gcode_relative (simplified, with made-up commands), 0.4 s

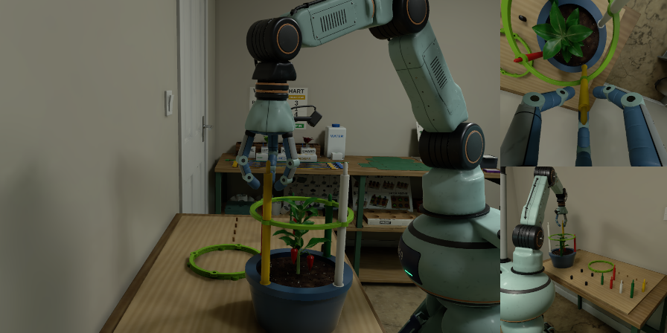R 441 312 1085, 1 -1 -100, 16 99 -1, 32, tips 0 -24 146, 21 12 146, -21 12 146. Base. Camera 458 1079 1257, 2 -98 -19, -100 -3 2

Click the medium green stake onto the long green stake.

G91 G1 X-0.5 Y-3.3 Z46.1 A0.0 B0.0 C0.0 S33.6
M100 (index) -1.1 -0.5 0.9
